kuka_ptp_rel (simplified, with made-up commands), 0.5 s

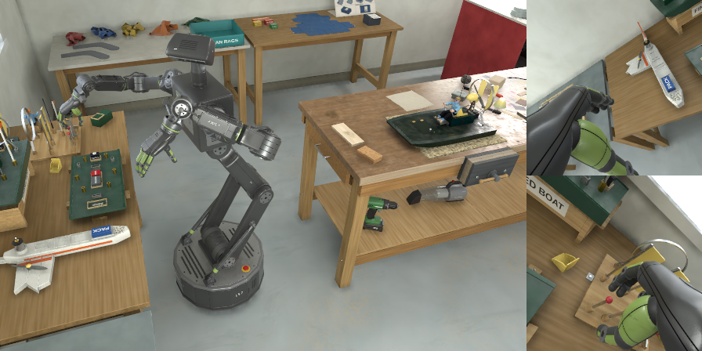R joints 40 63 -24 102 52 -81 33, 516 -420 165, 0 -1 -100, 98 -22 0, 50, tips 15 14 124, 24 80 125, 6 79 125, -10 40 66, -22 39 59. L joints 31 105 8 119 104 -85 30, 342 380 388, 0 0 -100, -100 0 0, 96, tips 15 12 123, 21 -106 124, 4 -106 125, -13 -107 122, -28 -104 102. Torso joints 462. Base. Camera 604 1516 1231, -40 -67 -62, -87 50 1

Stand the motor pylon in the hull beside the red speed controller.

R: PTP_REL {A1 0.00, A2 0.35, A3 0.32, A4 -0.58, A5 0.50, A6 0.25, A7 -0.73}
R: GRIP(50.3)
